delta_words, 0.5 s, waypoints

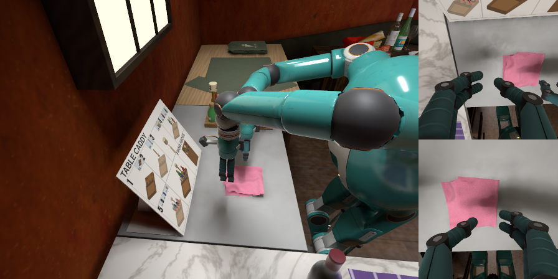R 113 606 700, 1 100 -1, 10 1 100, 36, tips 0 -27 145, 12 26 147, -12 26 147. L 39 533 523, 1 100 0, 22 0 98, 18, tips 0 18 146, 12 -17 146, -12 -17 146. Base. Camera 711, -2 61 79, 100 4 0

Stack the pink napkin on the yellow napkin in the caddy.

R down 40 cw 3 open 16t500492500i500508500m500508499 L right 0 open 1t500501500i500500500m500500500 B501500500
